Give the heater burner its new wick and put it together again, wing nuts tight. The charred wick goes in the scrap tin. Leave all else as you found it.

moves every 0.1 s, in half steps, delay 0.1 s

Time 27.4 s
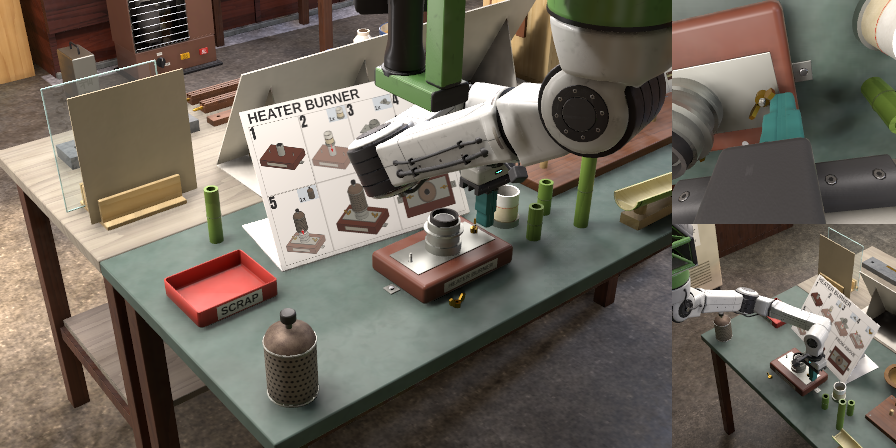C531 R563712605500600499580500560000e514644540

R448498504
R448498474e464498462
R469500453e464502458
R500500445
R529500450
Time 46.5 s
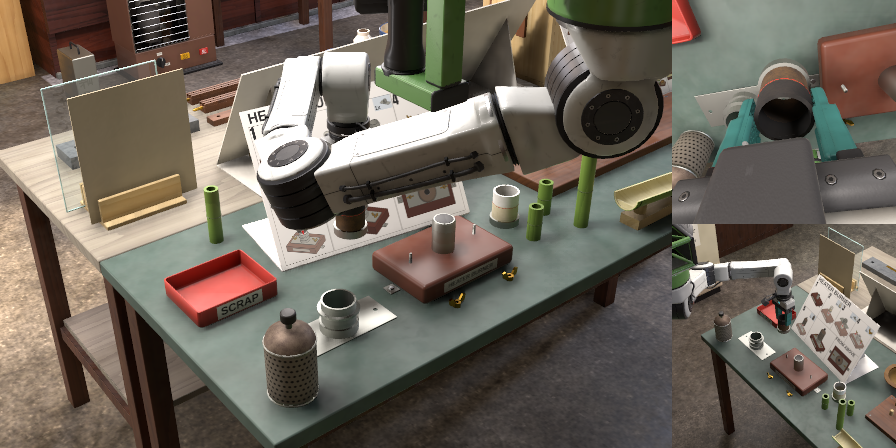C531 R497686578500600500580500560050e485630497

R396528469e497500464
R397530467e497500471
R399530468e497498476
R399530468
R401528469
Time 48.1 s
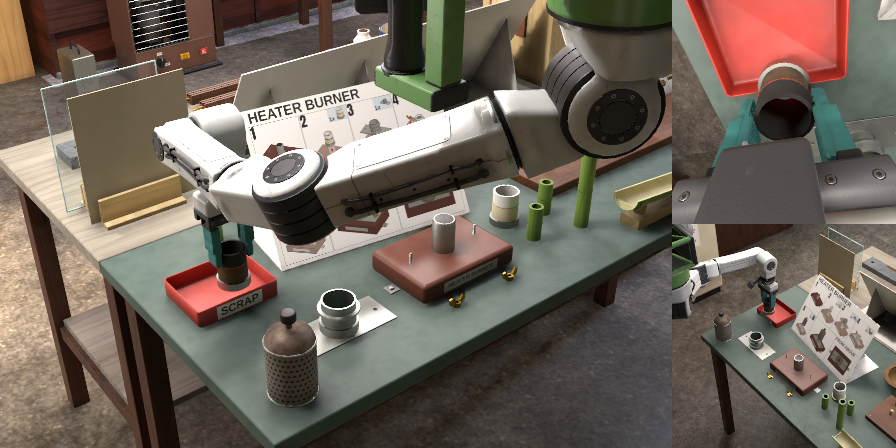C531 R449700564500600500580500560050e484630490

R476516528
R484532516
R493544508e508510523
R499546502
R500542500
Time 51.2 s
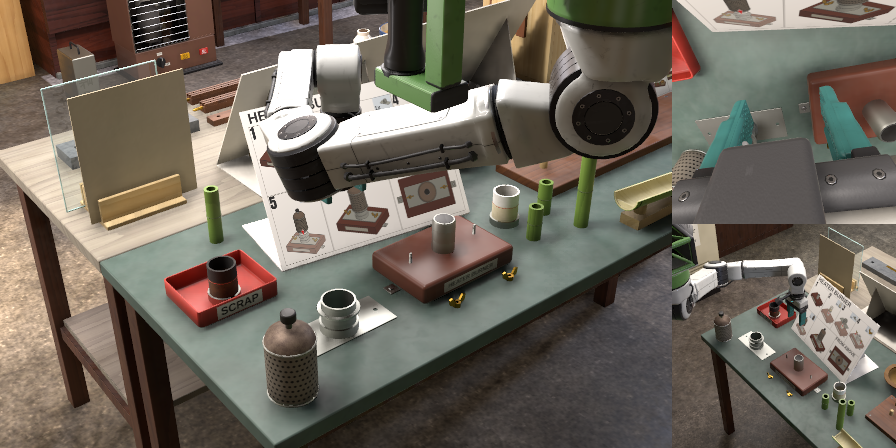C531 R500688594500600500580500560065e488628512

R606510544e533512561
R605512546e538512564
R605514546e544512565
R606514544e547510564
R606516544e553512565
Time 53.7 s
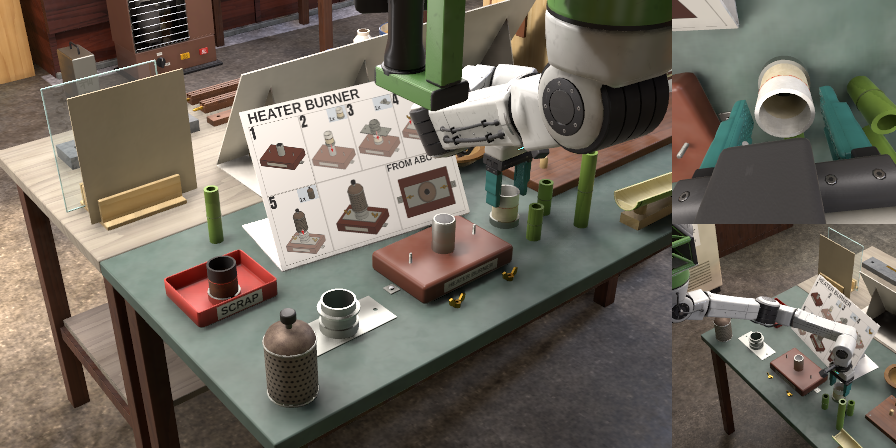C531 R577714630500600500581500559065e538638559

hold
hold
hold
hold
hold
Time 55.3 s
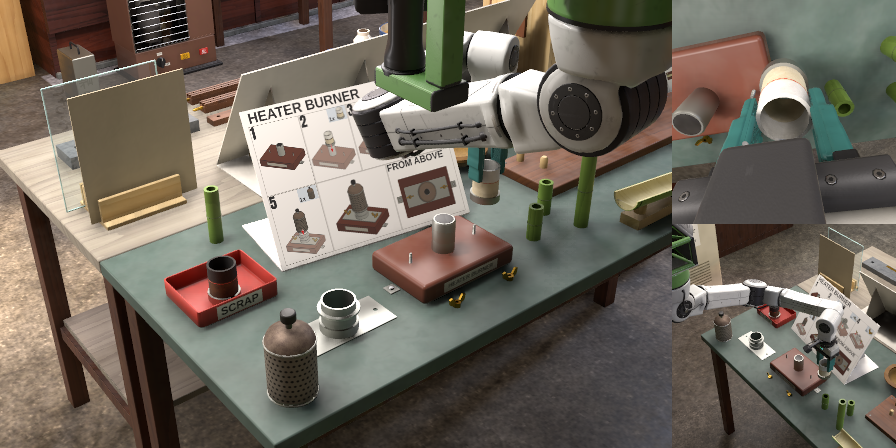C531 R564692616500600501580500559046e514633547

R437462427e437494432
R436468429e442494430
R443484437e452500433
R454502447e465506442
R471518466
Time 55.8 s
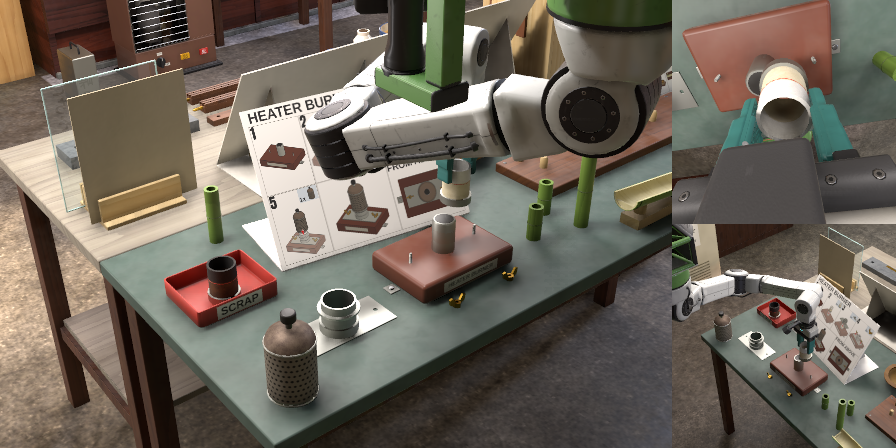C531 R546682597500600501580500559046e498631530

R486524483
R496518495
hold
hold
hold
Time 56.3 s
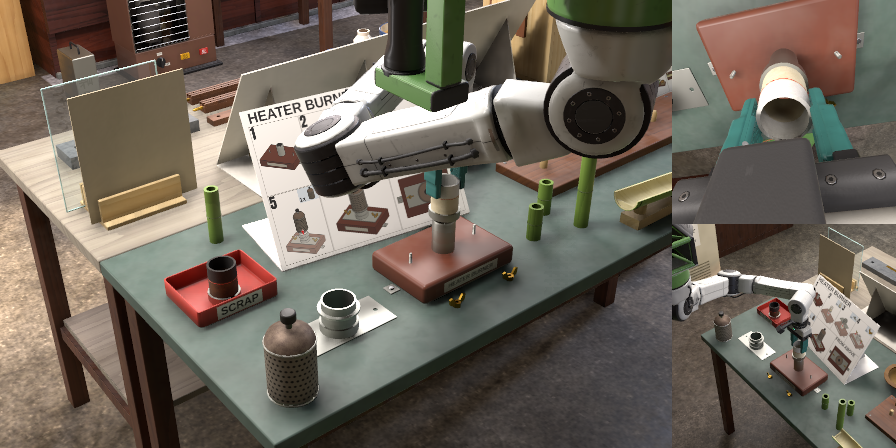C531 R542687592500600500580500559046e496634524

R500506500
R500514500
R500518500
R500518500
R500526500
R501542498
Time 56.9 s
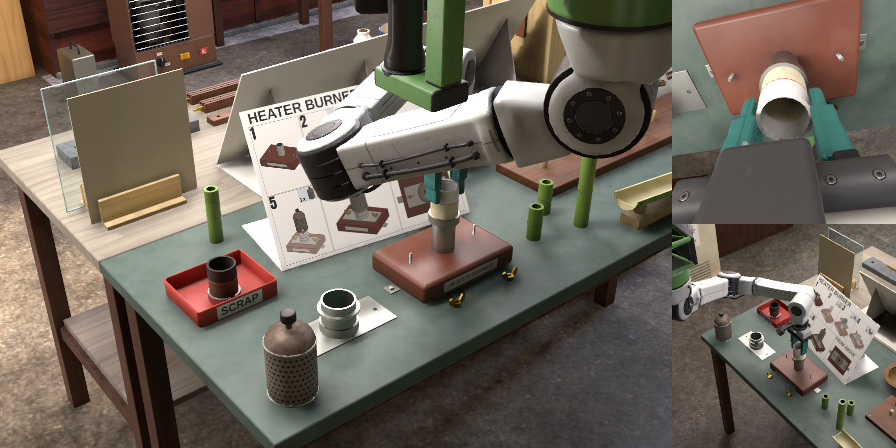C531 R542689592500600500580500559046e496635524

R502558496
R501554498
R501542498500500500495e506514497
R501534498
R501522498
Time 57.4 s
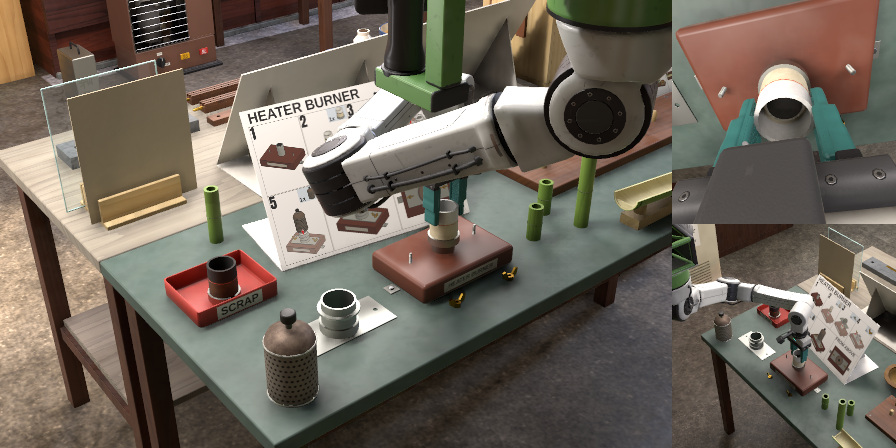C531 R542701592500600500580500559049e498641522

R500514500500500500517
hold
hold
hold
hold
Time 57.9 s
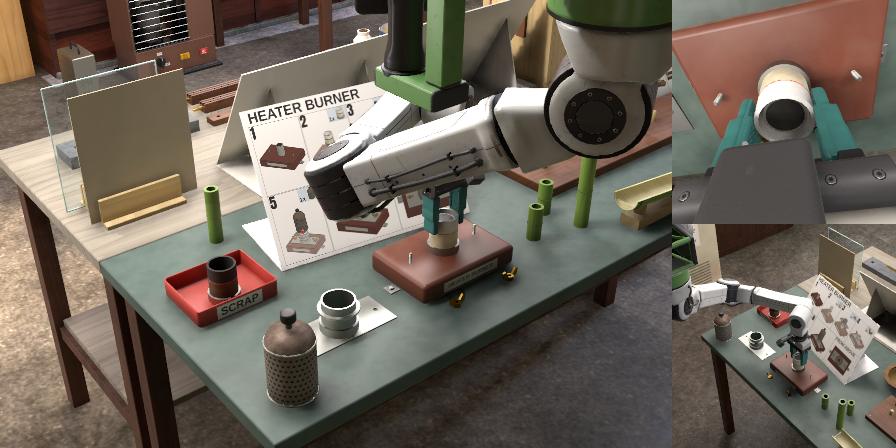C531 R542704592500600501580500559051e499642521

hold
hold
hold
R499480497500500500510
R497460496
R490442490
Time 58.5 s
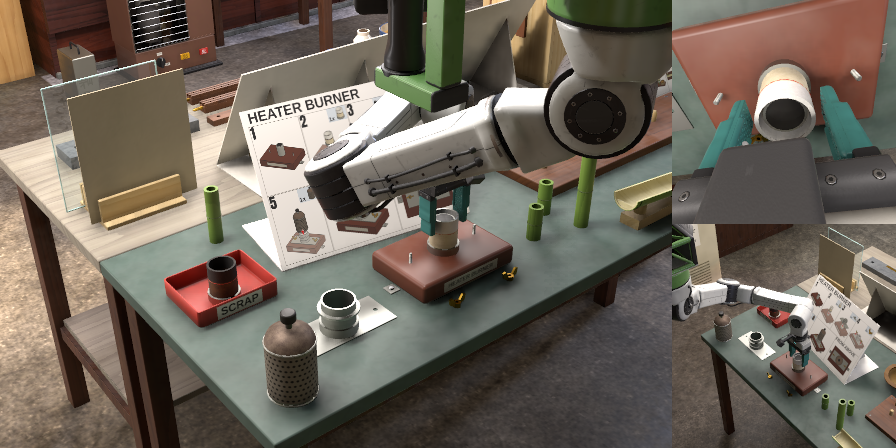C531 R542703592500600500580500559066e499642521

R481438481e475468487
R470444468
R459458457
R448474444
R440488435
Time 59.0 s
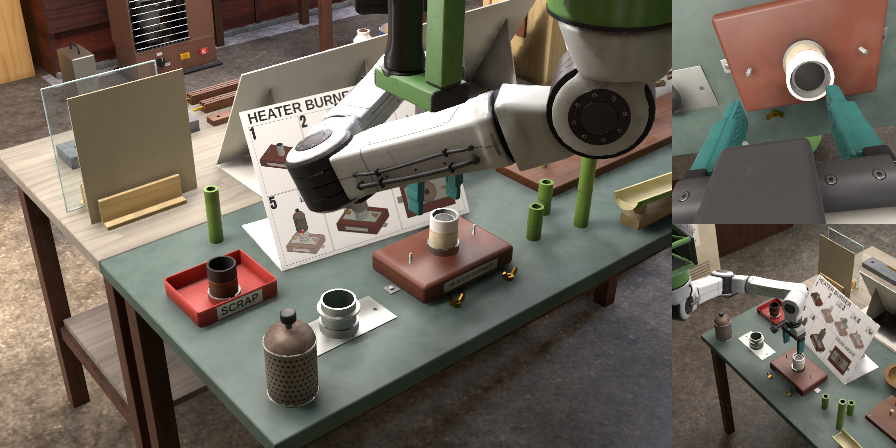C531 R536689585500600501580500559076e492635515

R432502429e473494408
R430512428e477494403
R430520428e485498403
R433524427e494502403
R432528429e499500406
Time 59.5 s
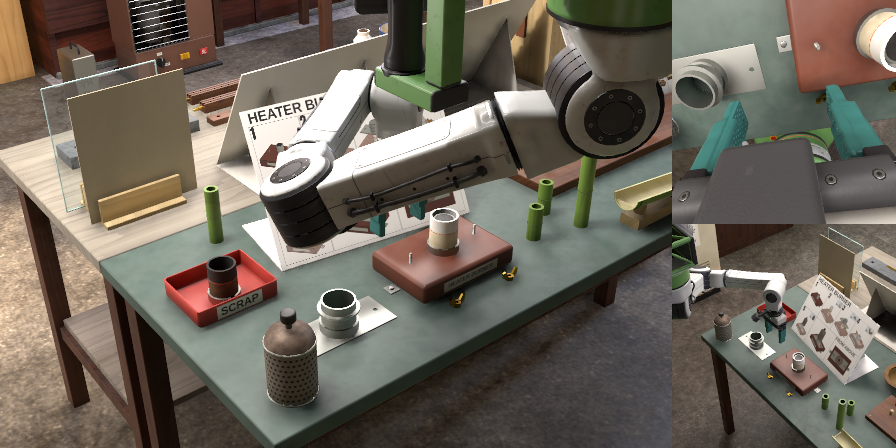C531 R518690567500600501580500559076e486634490

R434530430
R436532433
R440530438
R455524453
R470516468
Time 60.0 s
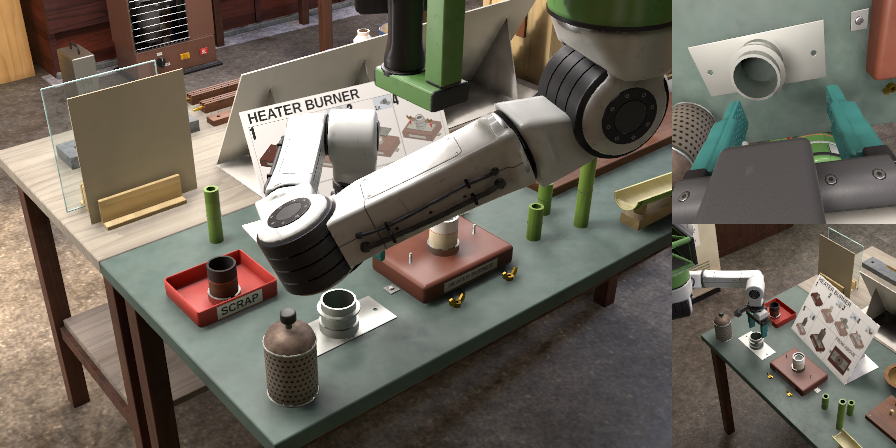C531 R501698549500600501581500559076e487635467

R486508483
R494502494
hold
hold
R496520507
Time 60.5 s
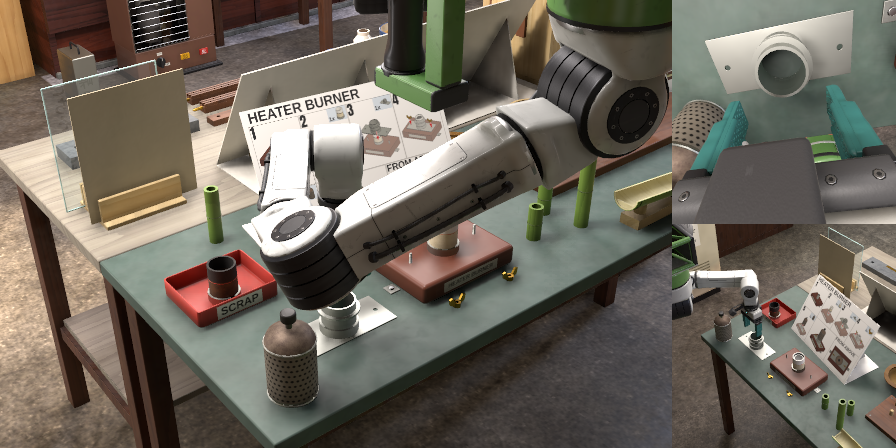C531 R496701544500600500580500559076e488635462

R491542513e502514517
R490556515e506520519
R492556511500500500500e508522515
R497540505
R499520502500500500474
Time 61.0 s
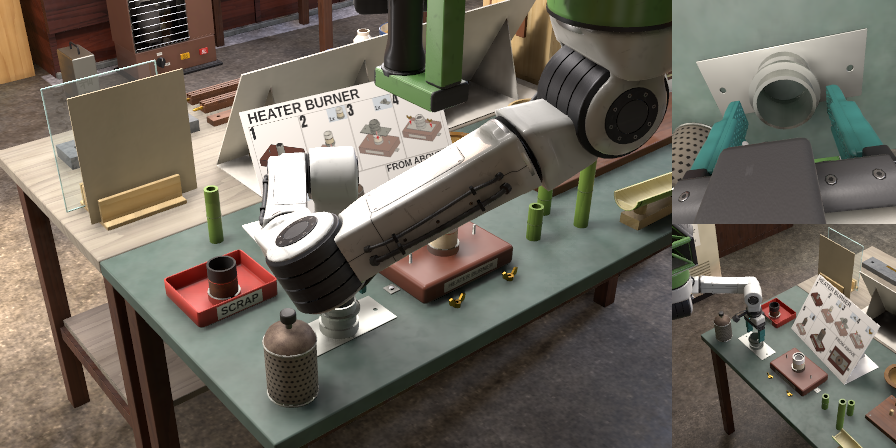C531 R494712547500600500580500559076e490639465

R500506500
R500504500
hold
hold
hold
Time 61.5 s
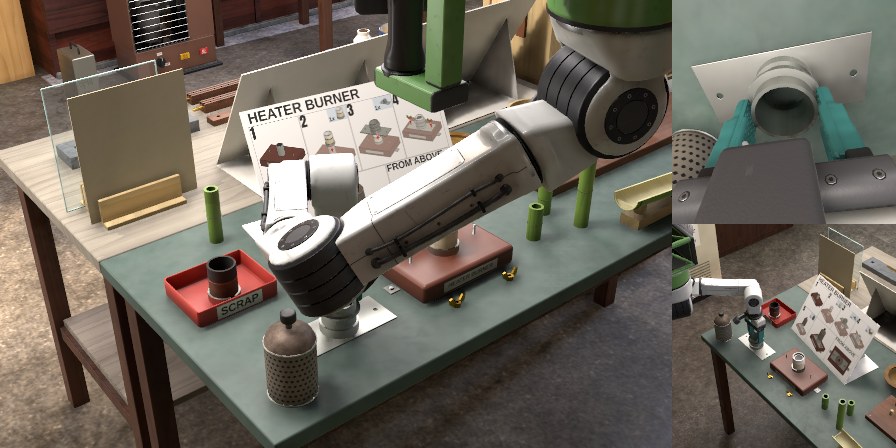C531 R494714547500600500580500559059e490641466

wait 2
R500478500
R502456501
R506432506
R514418512
R526418523e479464525
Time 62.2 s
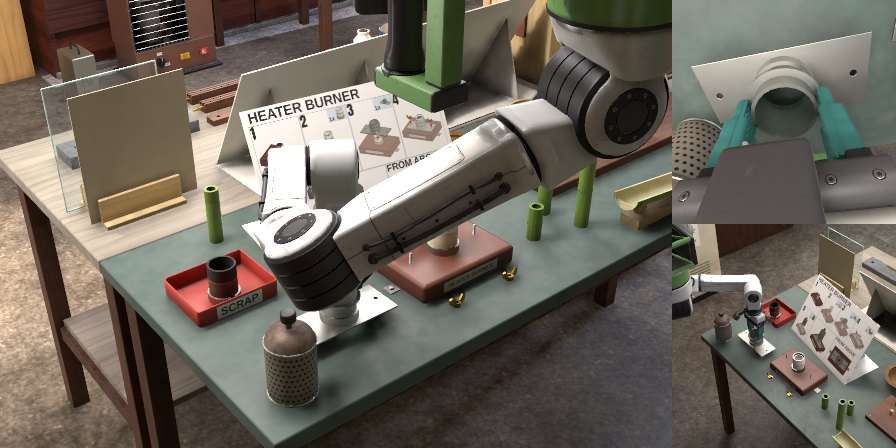C531 R495706548500600500580500560058e489637466

R536426533e480468541
R550436546e483478557
R561444556e488486573
R569456565e493490587
R574466570e500496596
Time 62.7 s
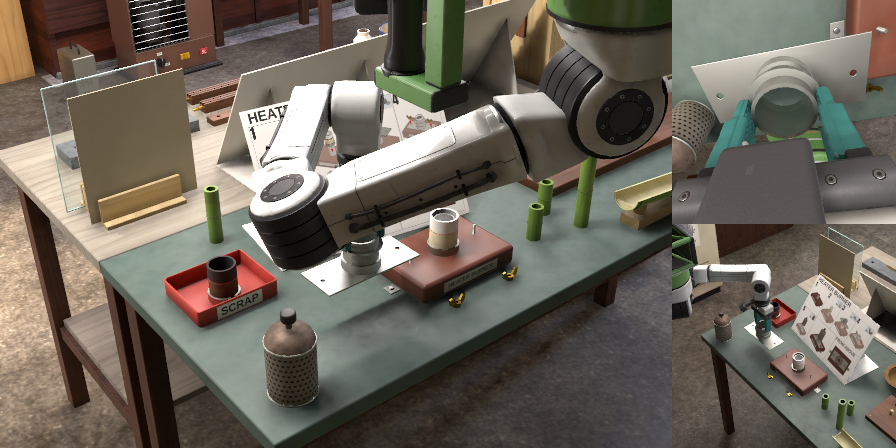C531 R506687558500600500580500559058e484631478

R577476572e508500602
R579484573e514500603
R581490574e521500603
R580494575e529502602
R575500571e533504593
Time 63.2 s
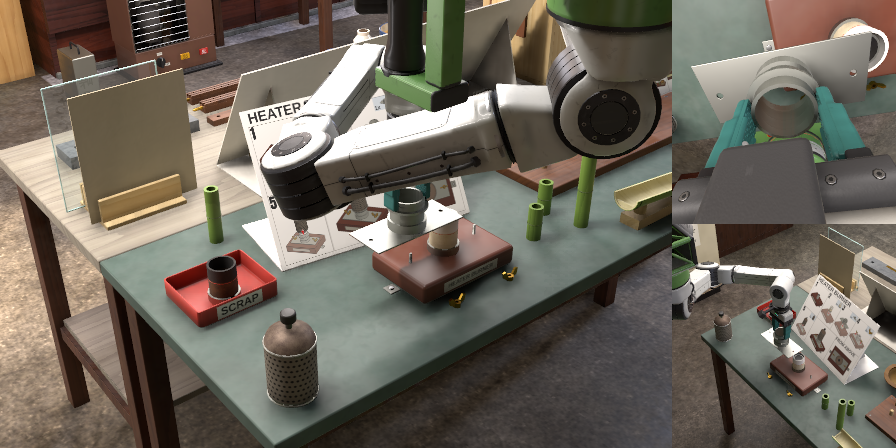C531 R526682577500600500580500560058e487630505

R568504564e535504583
R550510546e529504559
R532514529
R514508512
hold
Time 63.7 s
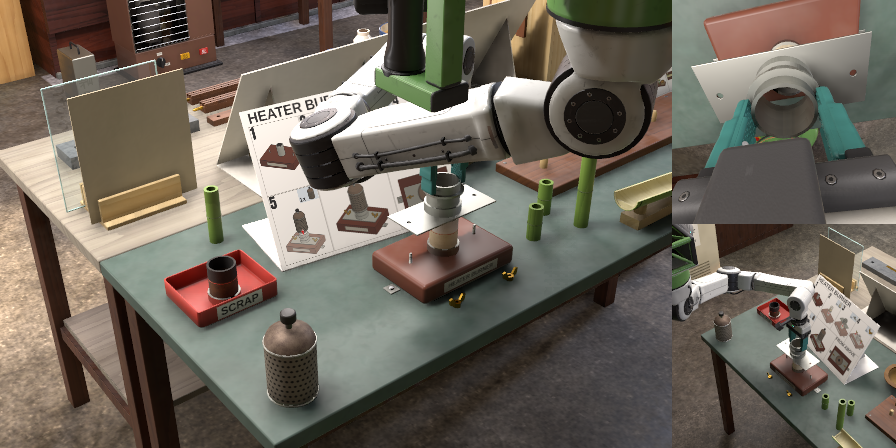C531 R542684592500600500580500559058e495631524

hold
R500508500
R500522500
R500532500
R500538500
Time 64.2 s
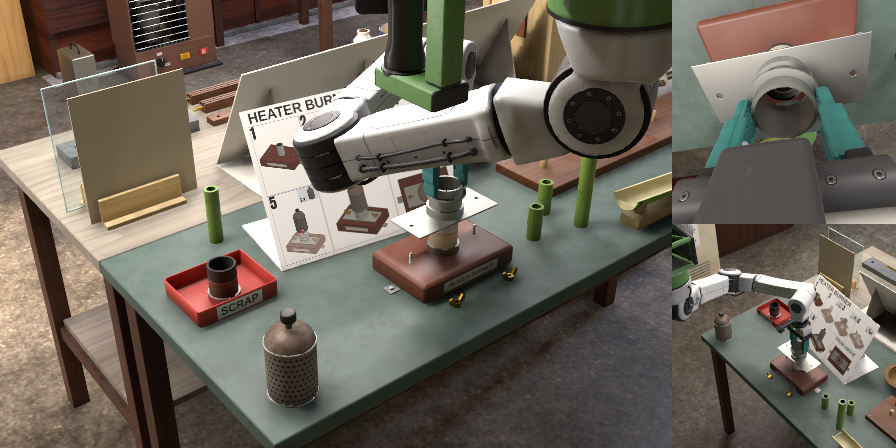C531 R542686592500600500580500559058e495633524

R500544500
R499544497
R501538498
R500526500e503506499
R500520500
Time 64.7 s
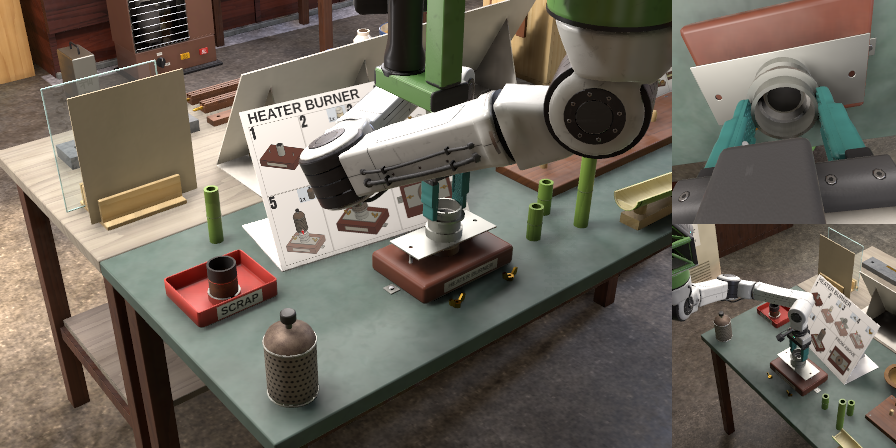C531 R542698592500600500580500559059e497639522

R500516500
R501516498
R500514500
R500512500
R500510500
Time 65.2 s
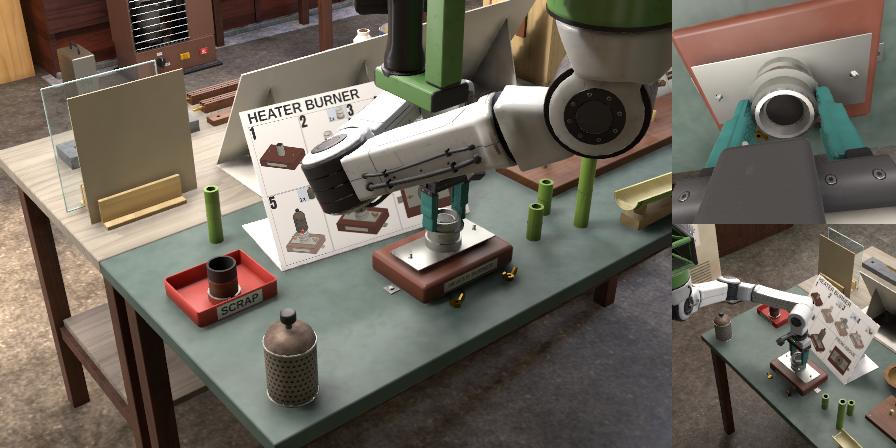C531 R542703592500600500580500560058e498640522

hold
hold
R501498498
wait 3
R500500500500500500517
hold
hold
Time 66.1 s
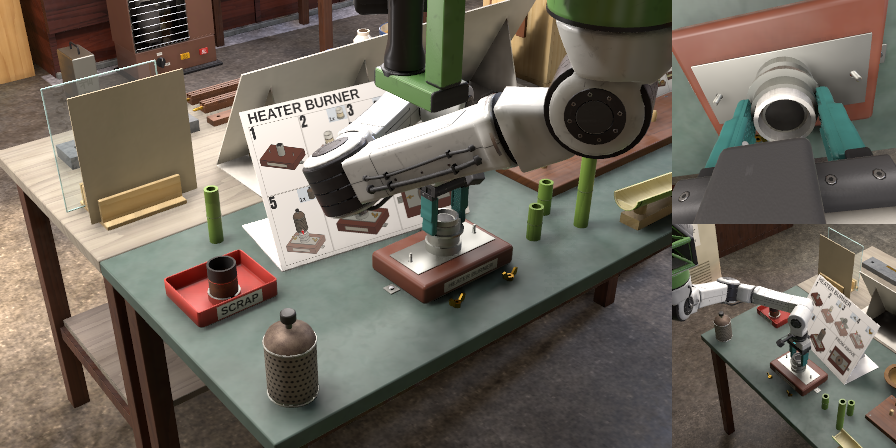C531 R542705592500600501580500560058e498641522

hold
hold
hold
R501488498500500500470
R503468499
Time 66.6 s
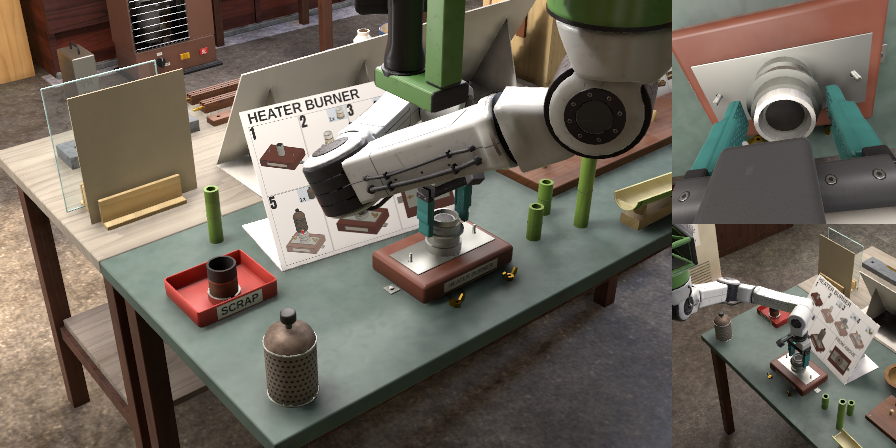C531 R542704592500600500580500560075e498641522

R512454495
R527450488
R549466477e502490513
R570490468
R583514461
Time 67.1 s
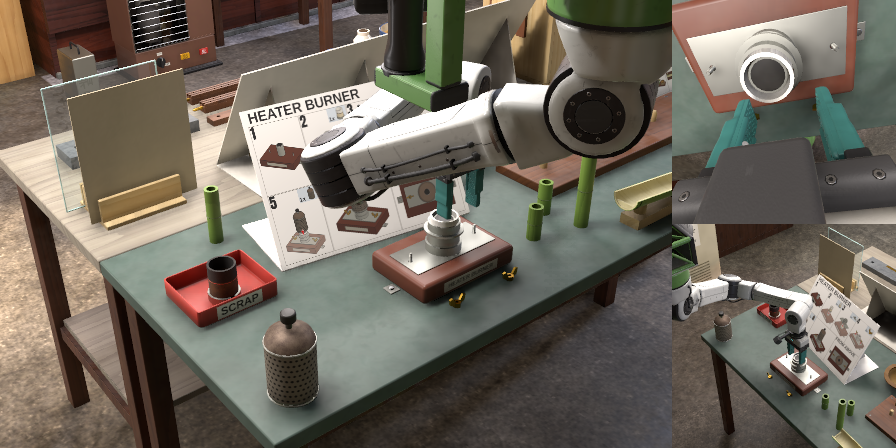C531 R550695588500600501580500560053e498638523

R589534457
R583548461e534538514
R574560465e533538511
R553560474
R531552485
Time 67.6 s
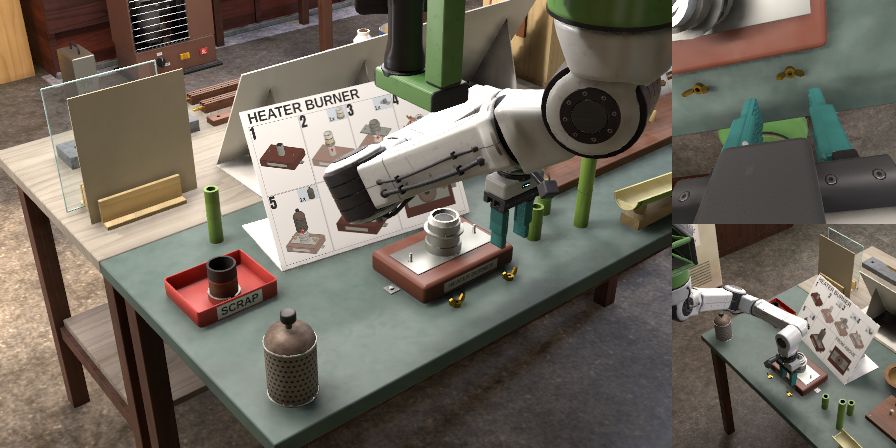C531 R571706578500600500580500559045e505647527

R512534495
hold
R500502500
hold
hold
R495514504
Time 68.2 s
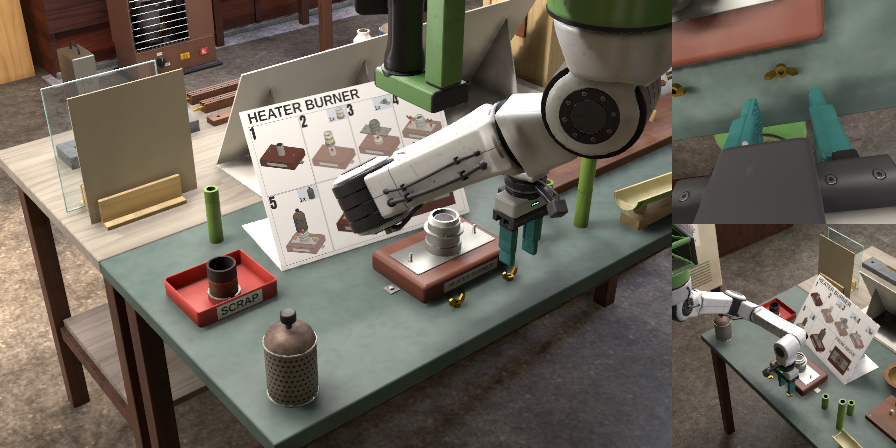C531 R574712577500600500580500560045e508651526

R493530510
R489542512
R491546513
R493534508
R498518504500500500481
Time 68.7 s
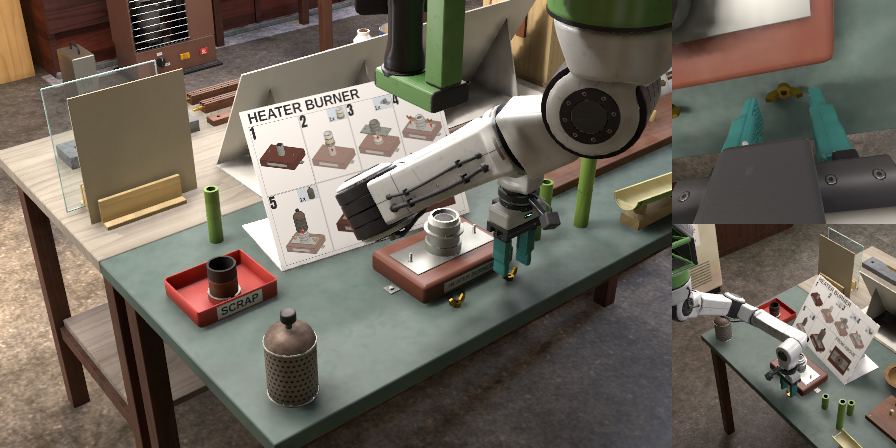C531 R572721580500600500580500560045e510654525

R500508500
R500504500
R500502500
hold
hold
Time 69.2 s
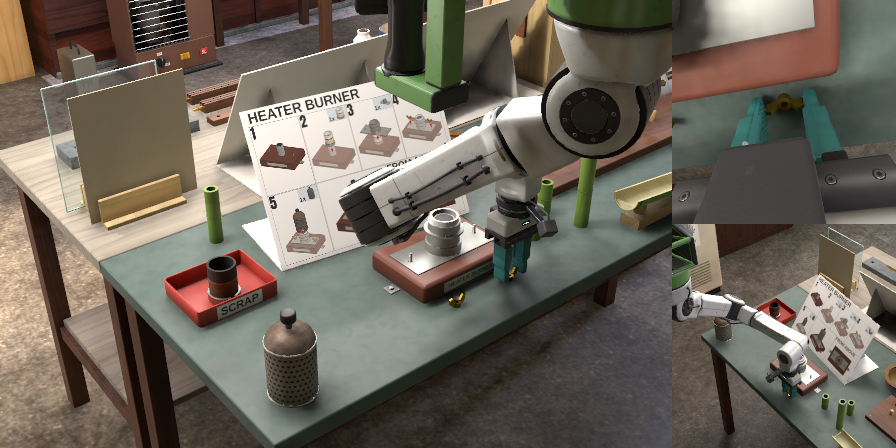C531 R571723580500600500580500560035e510655524

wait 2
R500480500e493486508
R498458504500496500500
R490440515500480500500
R480432528498462499500
R466440550500436500500e501488514
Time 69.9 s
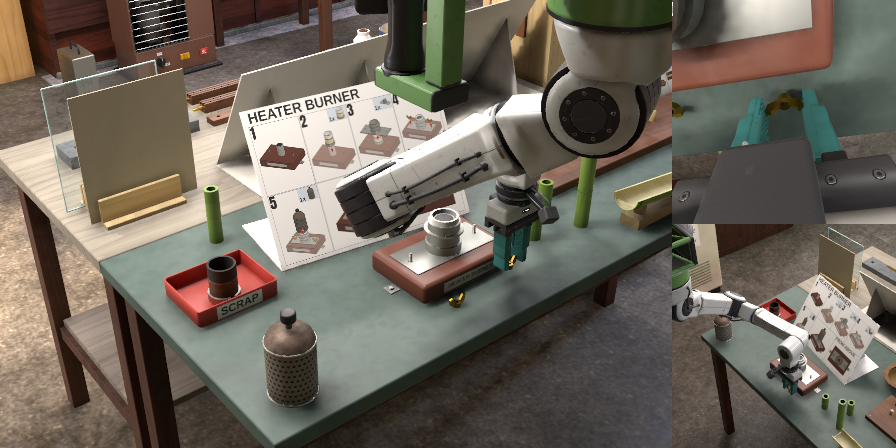C531 R570716581500600500576500564035e509652526

R456456569499414502500e510494519
R450474575500404500500e516502520
R452488572500406500500e519504519
R463500555502426501500e516506516
R475508537502452501500
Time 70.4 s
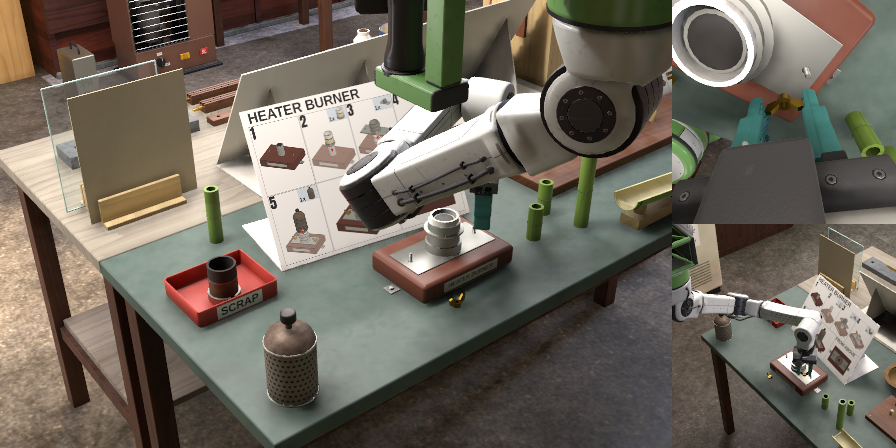C531 R559706598501600499512501599035e512651531

R488508518502476501500
hold
hold
R500500500
hold
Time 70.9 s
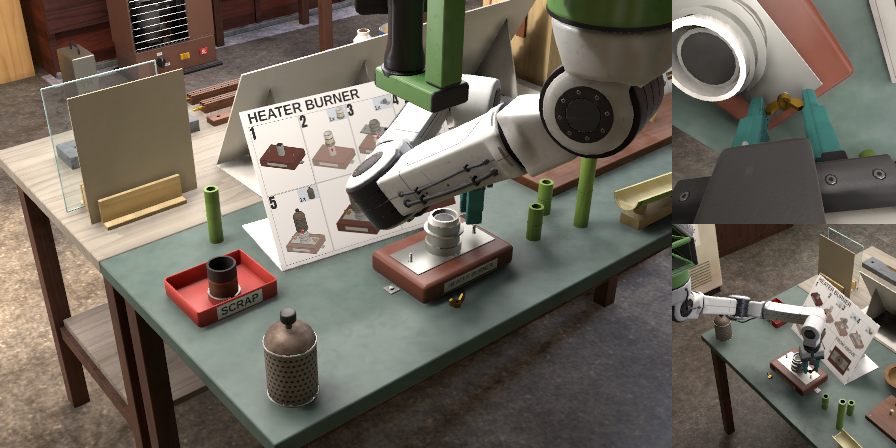C531 R556707603500600500489500599035e514652532

R504502500
R509504500
R511506501
R511506501
R507506499
R503508499
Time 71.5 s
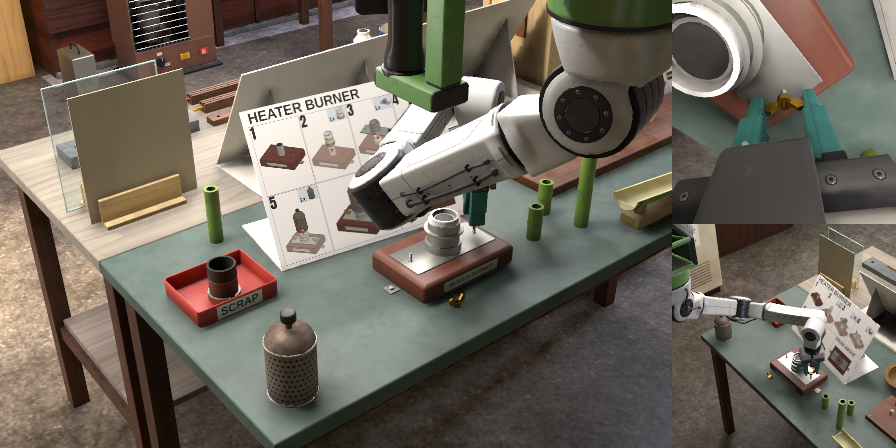C531 R558708604500600500489500599035e515652533

R500510500
R500512500
R500512500
R500510500500502500500
R500508500500504500500
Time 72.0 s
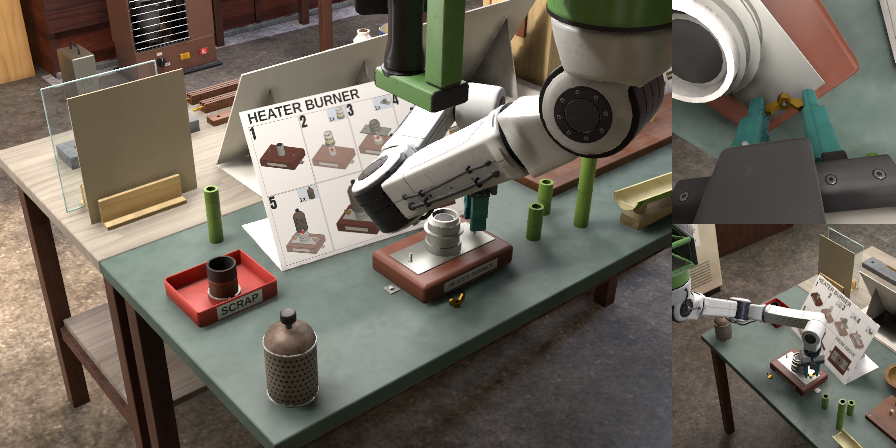C531 R558711604500600500489500599035e516654532

R501504498500528500500
R500504500500564500500e486478508
R500504500500586500500
R500504500500594500500
R498504499500594500500e485472510
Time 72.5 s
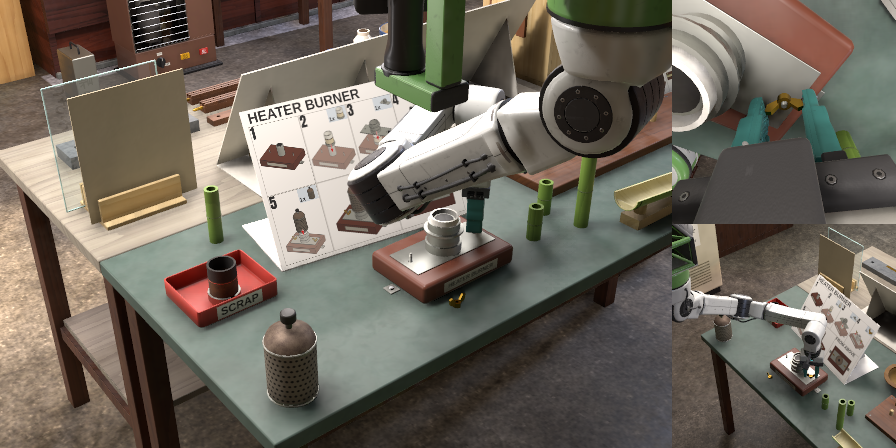C531 R558712604500600500528500596035e514650534

R500504500502590501500
R500504500502566501500
R500504500500532500500
hold
hold
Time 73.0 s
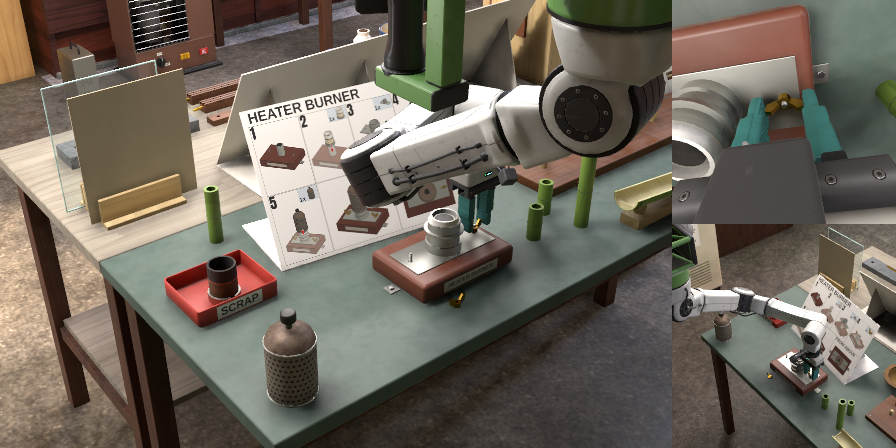C531 R558712603500600500580500560035e511645536

R500500500
hold
hold
hold
R500500500500500500511
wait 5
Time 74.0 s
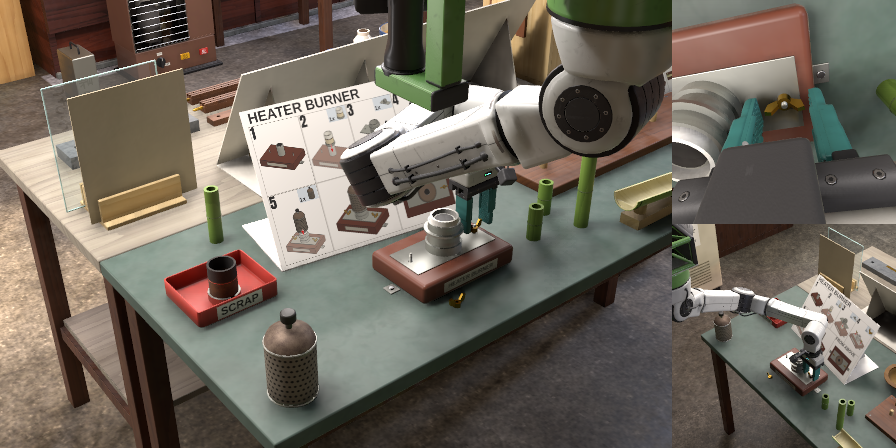C531 R558712603500600500580500560046e511645536

R502498496
R514498474
R527500451
R524500461
hold
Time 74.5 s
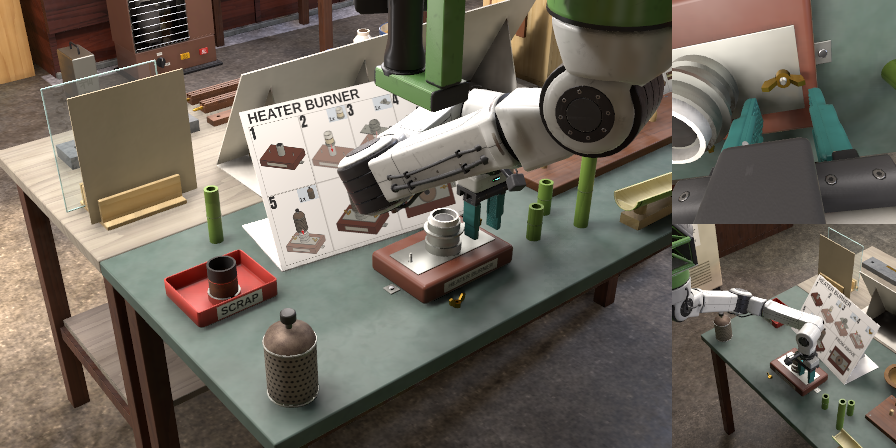C531 R561712598500600500580500560046e510647533

hold
R501500498500500500460
R501500498500500500460
R500500500500500500460
hold
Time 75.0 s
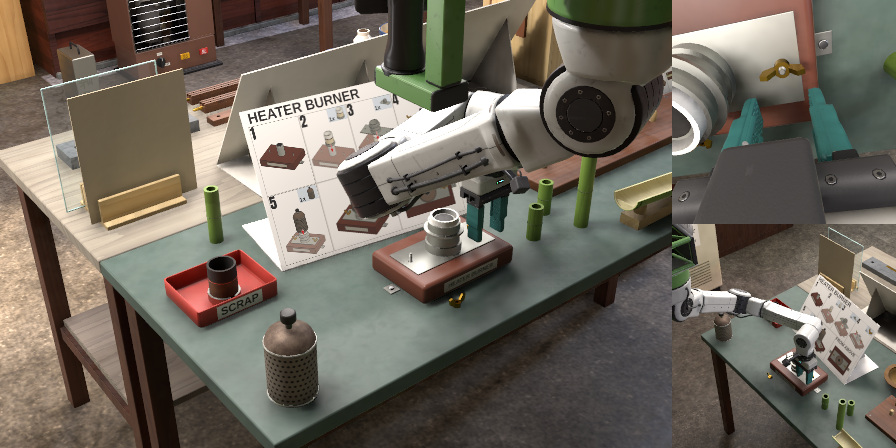C531 R562712596500600500580500560046e510648532

hold
R500498500500500500461
hold
hold
hold
